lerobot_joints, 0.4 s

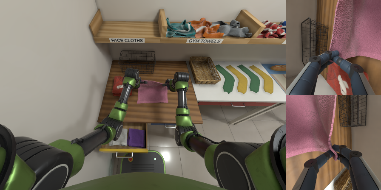R joints 2 17 93 7 -103 -5, 679 -209 922, 73 14 -67, 67 -1 74, 0, tips 0 -4 146, 12 5 147, -12 5 147. L joints -17 24 84 5 -100 11, 698 31 929, 72 -16 -67, -68 1 -73, 0, tips 0 2 143, 12 5 144, -12 -4 147. Torso joints 647. Base. Head 0 57. Camera 104 -1 1639, 54 0 -84, 0 -100 0
{"right_j1.pos": 2.4, "right_j2.pos": 17.0, "right_j3.pos": 93.2, "right_j4.pos": 7.0, "right_j5.pos": -102.8, "right_j6.pos": -5.4, "right_grip.pos": 0, "right_thumb_x.pos": 0.0, "right_thumb_y.pos": -4.1, "right_thumb_z.pos": 146.1, "right_index_x.pos": 11.5, "right_index_y.pos": 5.5, "right_index_z.pos": 147.1, "right_middle_x.pos": -11.5, "right_middle_y.pos": 5.4, "right_middle_z.pos": 147.4, "left_j1.pos": -17.0, "left_j2.pos": 24.1, "left_j3.pos": 84.0, "left_j4.pos": 4.6, "left_j5.pos": -99.6, "left_j6.pos": 11.0, "left_grip.pos": 0, "left_thumb_x.pos": 0.0, "left_thumb_y.pos": 2.3, "left_thumb_z.pos": 143.3, "left_index_x.pos": 11.5, "left_index_y.pos": 5.5, "left_index_z.pos": 143.6, "left_middle_x.pos": -11.5, "left_middle_y.pos": -4.2, "left_middle_z.pos": 146.8, "t1.pos": 647.1, "forward.pos": 0.0, "left.pos": 0.0, "turn_left.pos": 0.0, "pan.pos": 0.0, "tilt.pos": 57.2}

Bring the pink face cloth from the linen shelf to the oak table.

{"right_j1.pos": 2.3, "right_j2.pos": 24.2, "right_j3.pos": 80.2, "right_j4.pos": 6.9, "right_j5.pos": -100.5, "right_j6.pos": -5.6, "right_grip.pos": 0, "right_thumb_x.pos": 0.0, "right_thumb_y.pos": 28.3, "right_thumb_z.pos": 123.0, "right_index_x.pos": 11.5, "right_index_y.pos": -20.3, "right_index_z.pos": 132.1, "right_middle_x.pos": -11.5, "right_middle_y.pos": -20.9, "right_middle_z.pos": 131.6, "left_j1.pos": -15.9, "left_j2.pos": 30.5, "left_j3.pos": 71.1, "left_j4.pos": 5.6, "left_j5.pos": -96.5, "left_j6.pos": 9.9, "left_grip.pos": 0, "left_thumb_x.pos": 0.0, "left_thumb_y.pos": -23.2, "left_thumb_z.pos": 125.8, "left_index_x.pos": 11.5, "left_index_y.pos": 22.6, "left_index_z.pos": 132.6, "left_middle_x.pos": -11.5, "left_middle_y.pos": 20.9, "left_middle_z.pos": 132.0, "t1.pos": 647.1, "forward.pos": 0.1, "left.pos": 0.0, "turn_left.pos": 0.0, "pan.pos": 0.0, "tilt.pos": 57.2}
